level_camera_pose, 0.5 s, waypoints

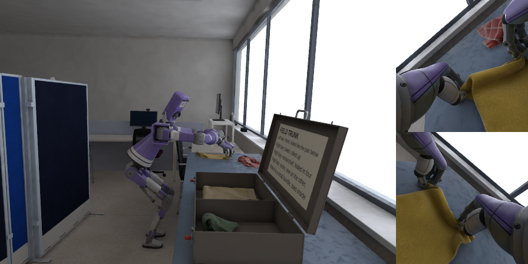R 288 515 2340, 11 99 2, 97 -11 20, 0, tips 17 45 122, 20 60 126, 3 56 124, -13 52 122. L 321 528 2499, 1 100 0, -99 1 15, 1, tips 16 -42 122, 22 -58 125, 4 -58 124, -12 -56 122. Base. Camera 543, 0 12 99, 100 -3 0
R572629835511599502597489520000t500500500i500500500m500500500r500500500 L580632875501600500401501515001t500500500i500500500m500500500r500500500 B500500500

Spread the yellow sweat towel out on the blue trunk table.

R572624834513599503597487522000t504529483i499476489m502491496 L579627875505600499401505515000t504470484i498520492m501509496r500502499
